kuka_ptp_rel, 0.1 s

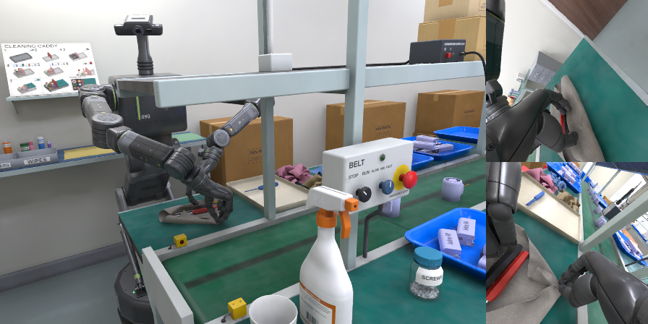R joints 80 5 -94 36 119 -51 -60, 622 14 19, 0 2 -100, 23 97 2, 0, tips 16 36 123, 23 47 124, 5 43 123, -10 43 56, -22 42 51. L joints 91 33 -116 105 52 -24 10, 472 20 30, 32 -1 -95, -16 99 -6, 42, tips 15 -18 124, 24 -75 125, 7 -76 125, -9 -41 66, -21 -39 59. Torso joints 246. Base. Camera 1483 -398 461, -83 48 -27, 51 86 -5

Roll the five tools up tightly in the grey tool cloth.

L: PTP_REL {A1 0.26, A2 -0.23, A3 -0.30, A4 -0.51, A5 0.65, A6 0.43, A7 -0.43}
L: GRIP(42.3)
